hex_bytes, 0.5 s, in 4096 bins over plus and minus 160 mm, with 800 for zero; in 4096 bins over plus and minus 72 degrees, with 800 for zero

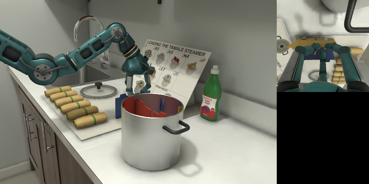R -6 331 846, 0 100 0, -100 0 -9, 16, tips 0 -16 153, 14 8 153, -14 8 153. Camera 449, 1 35 94, 100 -2 0

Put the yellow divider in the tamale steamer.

8078018C8800800800E45800800800800800800800800800
